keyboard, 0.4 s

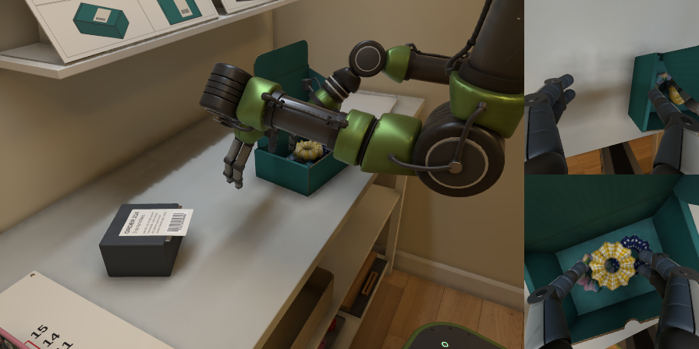R 93 439 894, -25 90 36, 82 0 57, 75, tips 0 -46 146, 12 45 147, -12 46 147. L -34 415 750, -7 94 32, 64 -20 74, 105, tips 0 62 145, 12 -60 147, -12 -60 147. Base. Camera 1289, -2 51 86, 100 4 0

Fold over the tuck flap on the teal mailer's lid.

R> a2 r48 w1 i8 q9 l3 x15 thumb 0 9 -10 index 0 -11 -11 middle 0 -12 -11
